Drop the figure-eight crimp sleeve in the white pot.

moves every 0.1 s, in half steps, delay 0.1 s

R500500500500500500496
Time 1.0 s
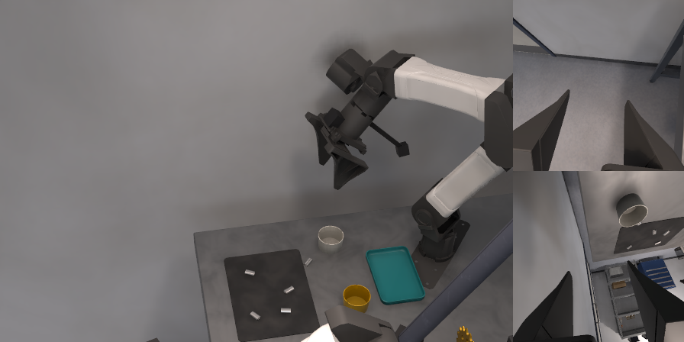C543 R537789553442578476530493405075 L454791430455569556589540522075

R498502492500504500500
R492504480502512500492
R488508464504522498500
R486512450504532498492
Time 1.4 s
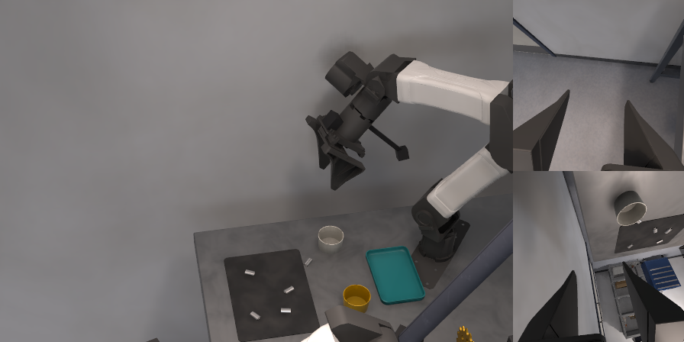C543 R535790550441578480525494403063 L454791430455569557589540522075

R484518444504538498500
R482520440504540498492
R482524440506542498500
R482526440506542498491
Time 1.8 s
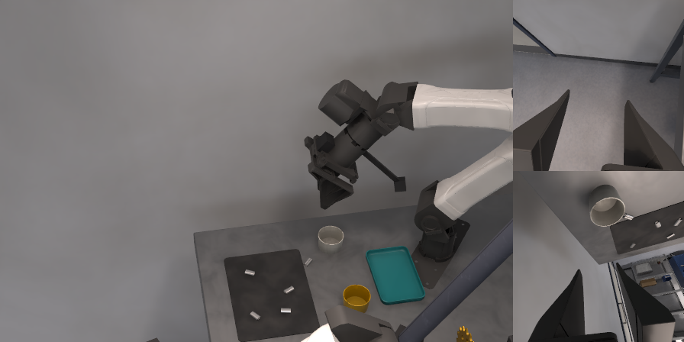C543 R532793539440580496501496400047 L454791430455569556589540522075

R482532442506542498500
R482538442506542498500
R486546450504540498500
R490548460504536498500
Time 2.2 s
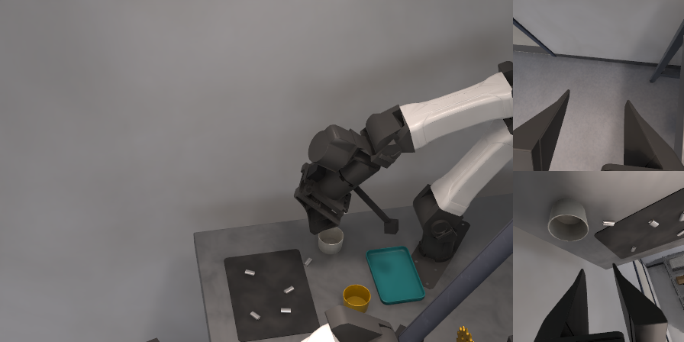C543 R528799527443580516472499404038 L454791430455569556589540522075

R494542472504528498500
R496536482504522498500
R500526492504514500500
hold
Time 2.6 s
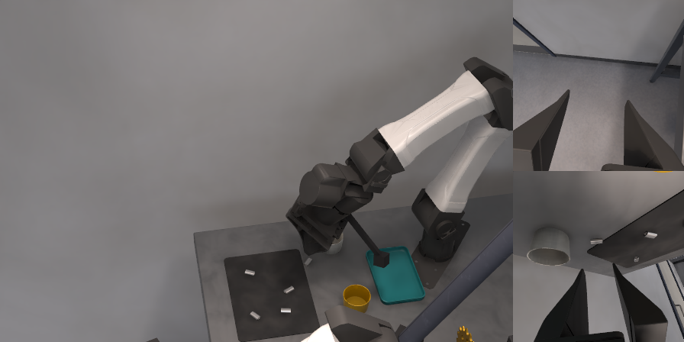C543 R527806522448581527456501410038 L454791430455569557589540522075

hold
hold
R490522504498502500495
R482538508498502502494
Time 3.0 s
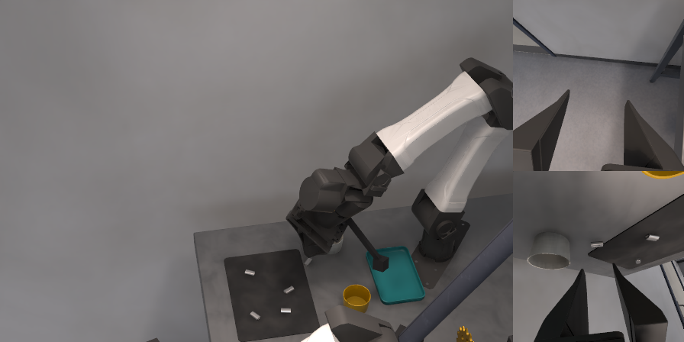C543 R527807522448580528454502411036 L454791430455569557589540522075

R486544508498500502500
R494536506498500502500
R498528502
R500522502
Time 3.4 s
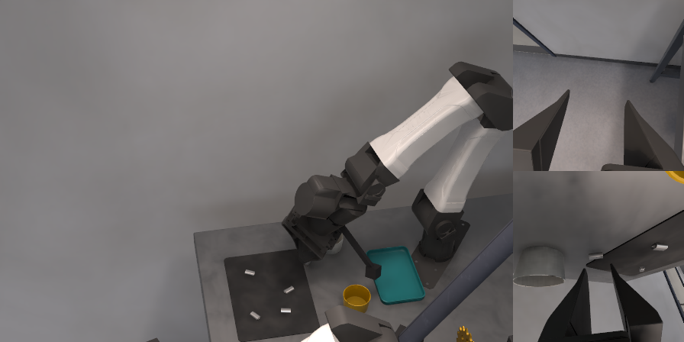C543 R524813523446580528453499412032 L454791430455569556589540522075

R502520502
R504518502
R504518500
R504516500
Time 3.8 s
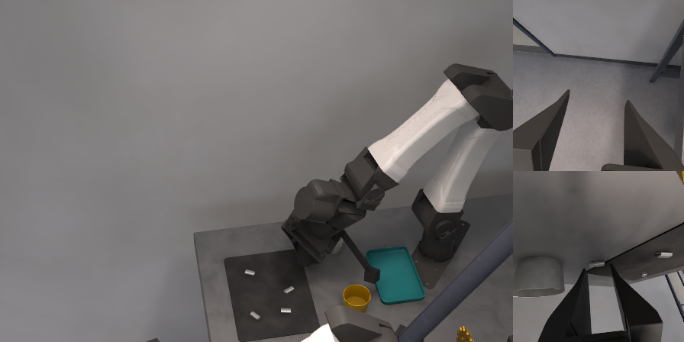C543 R524816523446580528453499412032 L454791430455569556589540522075

hold
R502514500500498498468
hold
R504514502
hold
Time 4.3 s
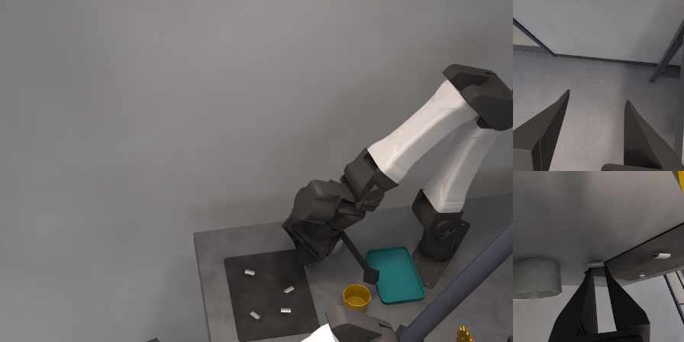C543 R523816522445579526454498411006 L454791430455569556589540522075

R510512506502500496500
hold
hold
R508498506502508496514
R508486506500516494530
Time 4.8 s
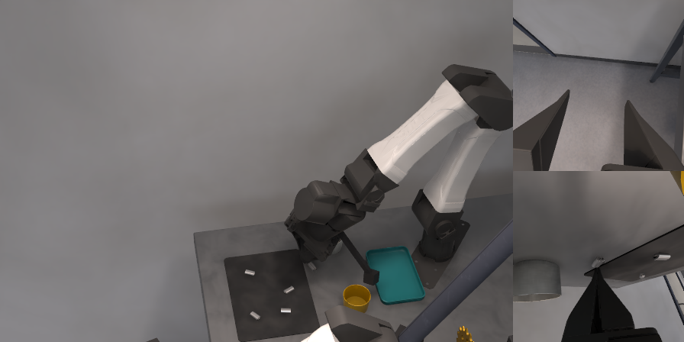C543 R523817522445579526454498411000 L454791430455569556589540522075

R506478504498524494500
R498474498496530498500
R496482498496534500500
R500492496498534500500
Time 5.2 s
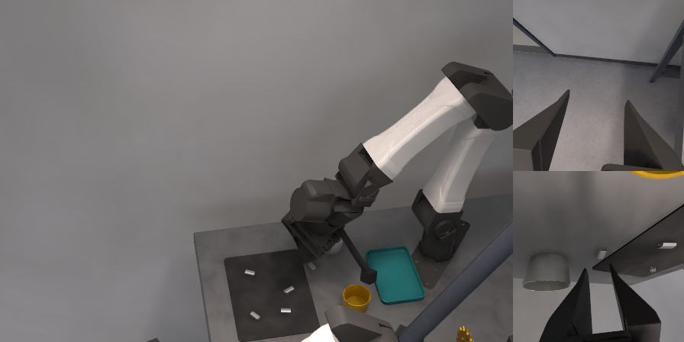C543 R525813523454582534439499420030 L454791430455569556589540522075

R504496494498532498500
R506496492498532496500
R506498492498532496500
R506498492500528498500
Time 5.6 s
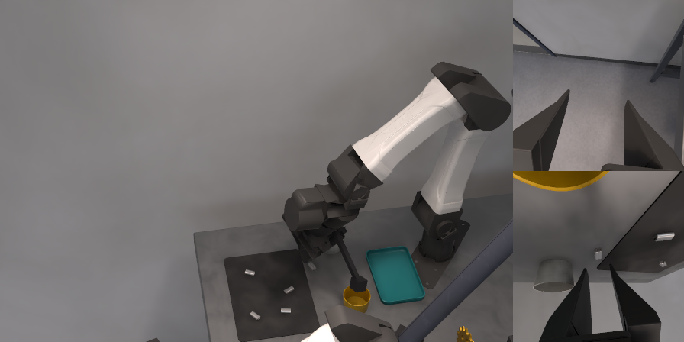C543 R526813522464584541423499436030 L454791430455569556589540522075

R504498494500518500500
hold
hold
R496498500502502500500
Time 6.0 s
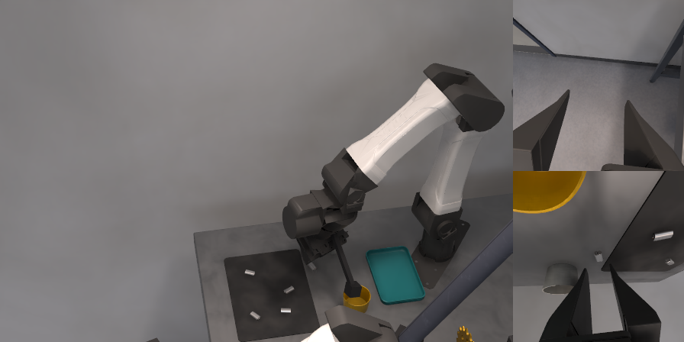C543 R528813521469584544417499444030 L454791430455569556589540522075

hold
hold
R498504500502500500494
R496512502502498500500
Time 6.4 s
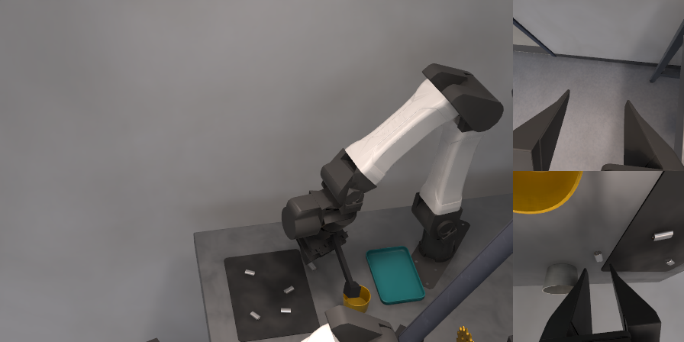C543 R527813521470584544417499444026 L454791430455569556589540522075

R496516502
R500518502
R504520504
R504518504
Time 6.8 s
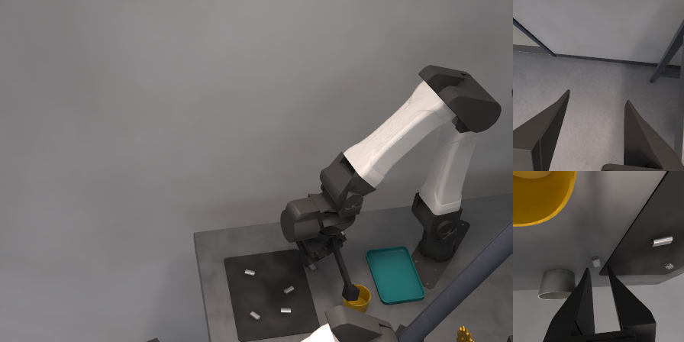C543 R527815521469584544417499444024 L454791430455569556589540522075

R502516504502500500500
R502516504
R502514502502500500476
hold
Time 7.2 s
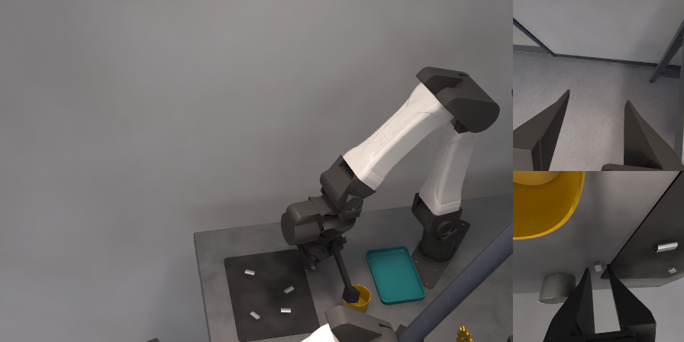C543 R527817521469584544417499443024 L454791430455569556589540522075

hold
hold
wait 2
R502496504502492500500
R504472506504484502500
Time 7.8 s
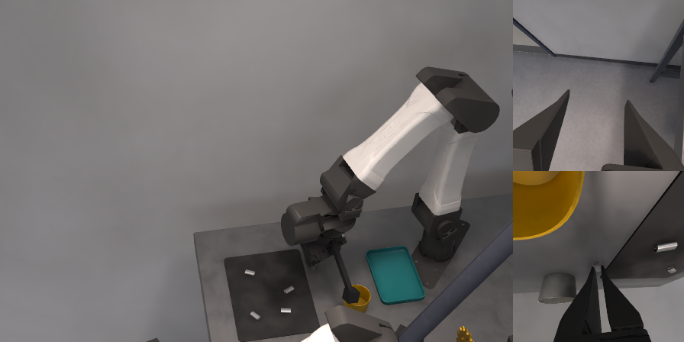C543 R527817521469584544418499443009 L454791430455569556589540522075

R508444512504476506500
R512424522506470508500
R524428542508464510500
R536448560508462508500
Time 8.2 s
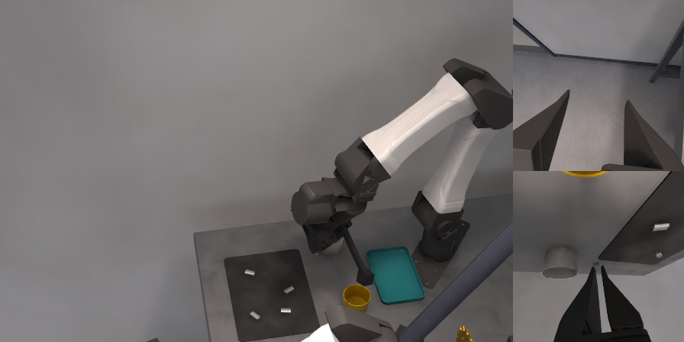C543 R528806523458581540429498430009 L454791430455569556589540522075

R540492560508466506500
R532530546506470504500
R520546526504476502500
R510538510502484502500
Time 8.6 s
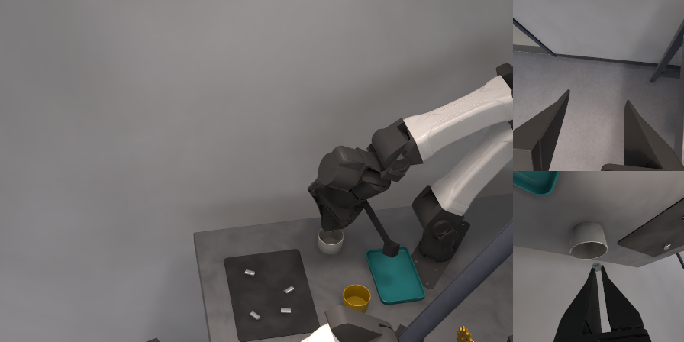C543 R535805534447578534446500416009 L454791430455569557589540522075

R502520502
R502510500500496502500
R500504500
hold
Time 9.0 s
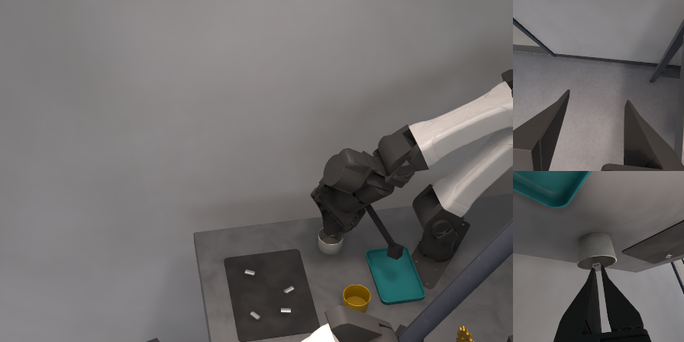C543 R535808535444576532450500413009 L454791430455569556589540522075

R500504500500498500510
R502504500500498500508
hold
hold
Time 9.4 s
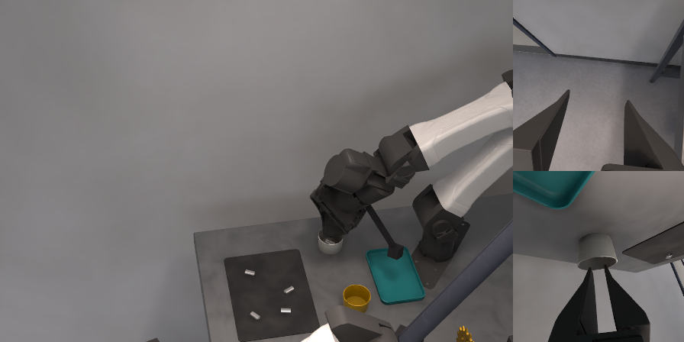C543 R536809535444576532450500413017 L454791430455569556589540522075

R500498498
R502480498
R506456498498500500521
R510422492
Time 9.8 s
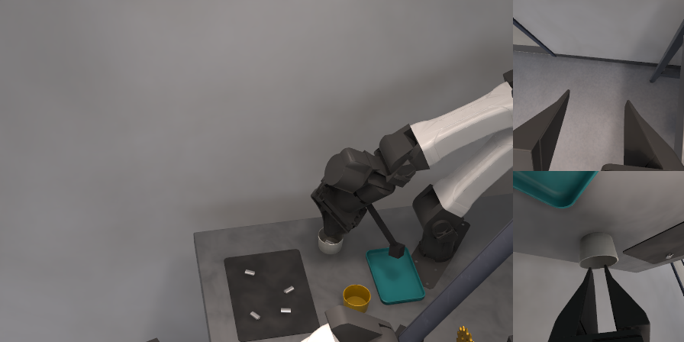C543 R536807535445577532451501413017 L454791430455569557589540522075

R516404486498500502540
R524410484500500502537
R526430488
R518460494
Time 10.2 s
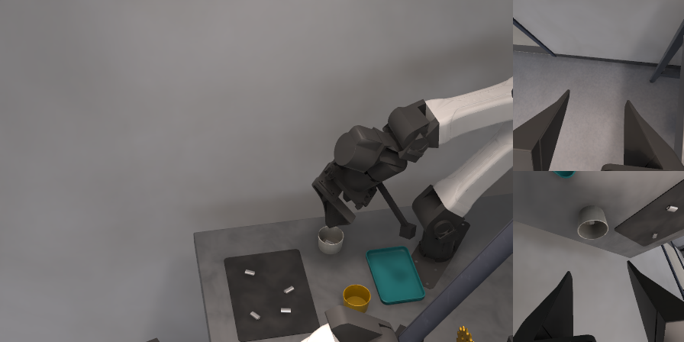C543 R540791532444577531451499413075 L454791430455569557589540522075

R508480498
hold
hold
hold
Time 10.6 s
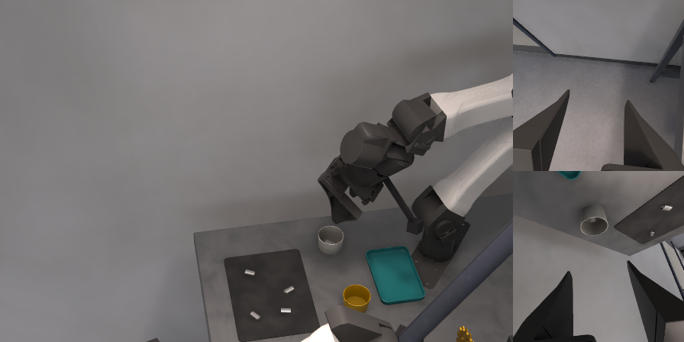C543 R542788531445577531451500413075 L454791430455569556589540522075

hold
hold
hold
hold
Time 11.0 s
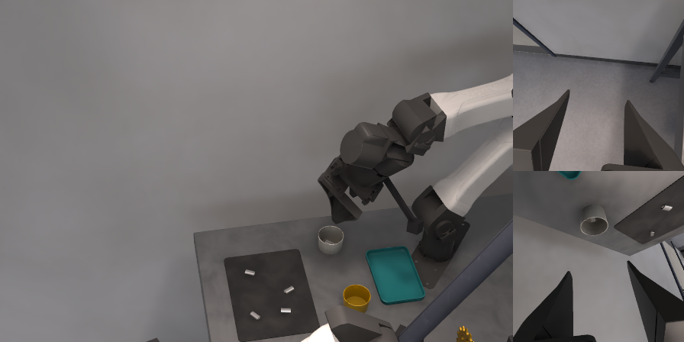C543 R542788531445577531451500413075 L454791430455569556589540522075

hold
hold
hold
hold
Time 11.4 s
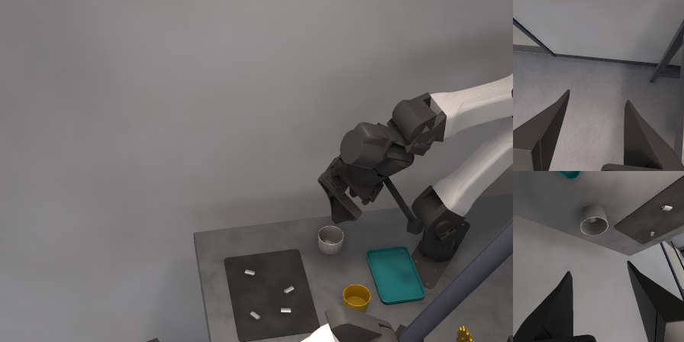C543 R542788531445577531451500413075 L454791430455569556589540522075

done
